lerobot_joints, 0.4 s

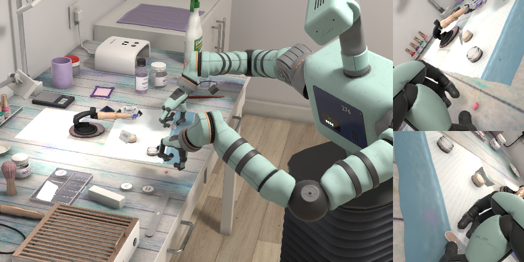R joints -9 66 36 133 89 -84 45, 429 -407 5, 1 0 -100, 100 10 1, 12, tips 15 22 91, 14 57 91, 5 36 62. L joints 86 14 -46 83 76 -75 27, 564 -175 28, 6 -16 -98, -38 91 -17, 12, tips 14 -22 90, 15 -57 91, 5 -36 63. Torso joints 83. Camera 1250 1061 855, -47 -76 -46, -86 51 4
{"right_j1.pos": -9.2, "right_j2.pos": 65.9, "right_j3.pos": 35.7, "right_j4.pos": 133.4, "right_j5.pos": 88.6, "right_j6.pos": -83.8, "right_j7.pos": 45.1, "right_grip.pos": 15, "right_thumb_x.pos": 14.6, "right_thumb_y.pos": 22.2, "right_thumb_z.pos": 90.8, "right_index_x.pos": 14.3, "right_index_y.pos": 57.2, "right_index_z.pos": 91.3, "right_middle_x.pos": 5.3, "right_middle_y.pos": 36.4, "right_middle_z.pos": 62.1, "left_j1.pos": 86.4, "left_j2.pos": 14.4, "left_j3.pos": -46.3, "left_j4.pos": 82.8, "left_j5.pos": 76.1, "left_j6.pos": -75.3, "left_j7.pos": 26.6, "left_grip.pos": 15, "left_thumb_x.pos": 14.0, "left_thumb_y.pos": -22.2, "left_thumb_z.pos": 90.1, "left_index_x.pos": 14.5, "left_index_y.pos": -57.0, "left_index_z.pos": 91.2, "left_middle_x.pos": 5.2, "left_middle_y.pos": -36.5, "left_middle_z.pos": 62.7, "t1.pos": 82.6}

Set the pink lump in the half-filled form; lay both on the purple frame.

{"right_j1.pos": -8.9, "right_j2.pos": 65.3, "right_j3.pos": 35.9, "right_j4.pos": 133.7, "right_j5.pos": 88.6, "right_j6.pos": -84.4, "right_j7.pos": 45.0, "right_grip.pos": 14, "right_thumb_x.pos": 14.7, "right_thumb_y.pos": 22.2, "right_thumb_z.pos": 90.8, "right_index_x.pos": 14.3, "right_index_y.pos": 57.1, "right_index_z.pos": 91.2, "right_middle_x.pos": 5.3, "right_middle_y.pos": 36.5, "right_middle_z.pos": 62.0, "left_j1.pos": 92.2, "left_j2.pos": 9.9, "left_j3.pos": -48.7, "left_j4.pos": 73.5, "left_j5.pos": 79.1, "left_j6.pos": -81.0, "left_j7.pos": 29.8, "left_grip.pos": 15, "left_thumb_x.pos": 14.1, "left_thumb_y.pos": -22.6, "left_thumb_z.pos": 90.2, "left_index_x.pos": 14.5, "left_index_y.pos": -57.1, "left_index_z.pos": 91.2, "left_middle_x.pos": 5.2, "left_middle_y.pos": -36.5, "left_middle_z.pos": 62.8, "t1.pos": 80.1}
